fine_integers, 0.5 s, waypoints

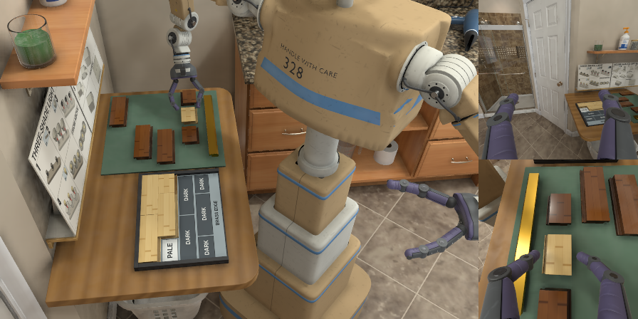R 60 -519 53, 32 43 -85, 74 -67 -6, 59, tips 0 -38 146, 0 38 147. L 370 376 467, 65 -76 -7, -76 -65 2, 126, tips 0 75 146, 0 -74 147. Base. Camera 952 498 1119, -54 -46 -71, -66 75 1
5999,-51872,5304,-25483,-11064,-6968,5930,0,-3775,14606,0,3815,14692,37046,37568,46735,17790,-7973,16395,12610,0,7457,14601,0,-7410,14652,0,0,0

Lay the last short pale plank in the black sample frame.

6446,-51404,4161,-25489,-11066,-6969,5968,0,-3790,14606,0,3783,14689,37045,37566,46734,17782,-7973,16404,12610,0,7458,14600,0,-7410,14652,3,-1,1
